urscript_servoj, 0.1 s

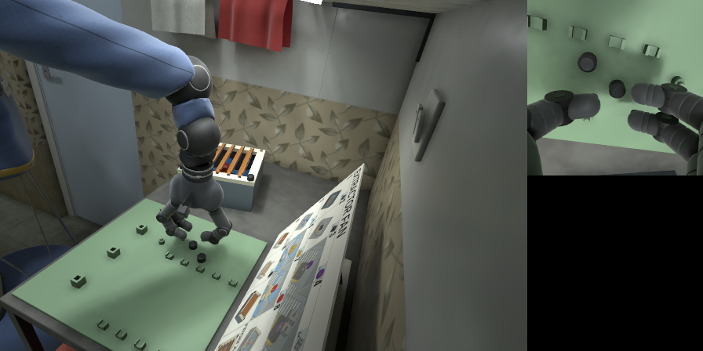R joints 21 122 -42 107 -63 28 -32, 395 -817 43, 1 9 -100, -61 79 7, 27, tips 0 -26 159, 15 24 160, -15 24 160. Torso joints 533. Base. Camera 143 -1279 521, 60 62 -50, 76 -65 11
servoj([0.3705, 2.1252, -0.7401, 1.8671, -1.1032, 0.4889, -0.5572])
rq_move(210)
set_thumb([0.000, -0.026, 0.159])
set_index([0.015, 0.024, 0.160])
set_middle([-0.015, 0.024, 0.160])
set_torso([0.533])
set_base([0.000, 0.000, 0.0000])

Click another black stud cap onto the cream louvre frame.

servoj([0.3715, 2.1189, -0.7479, 1.8675, -1.0972, 0.4812, -0.5561])
rq_move(209)
set_index([0.015, 0.023, 0.160])
set_base([0.000, 0.000, -0.0002])
